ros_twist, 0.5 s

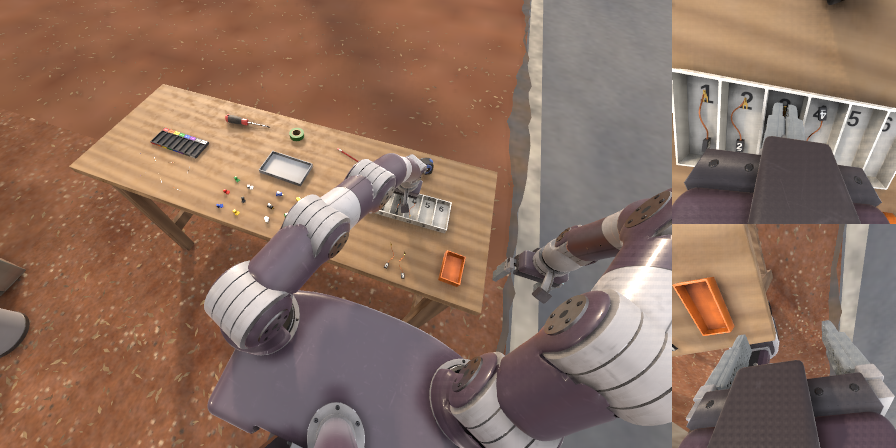R 405 -343 117, 0 0 -100, 0 -100 0, 94. L 640 15 22, 28 1 -96, 3 -100 0, 6. Camera 6 22 839, 47 18 -86, 36 -93 0

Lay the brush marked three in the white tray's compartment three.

right_twist: {linear: {x: 0.000, y: 0.000, z: 0.000}, angular: {x: 0.00, y: 0.00, z: 0.00}}
right_gripper: {position: 0.094}
left_twist: {linear: {x: 0.001, y: 0.000, z: -0.003}, angular: {x: 0.00, y: 0.00, z: 0.00}}
left_gripper: {position: 0.006}
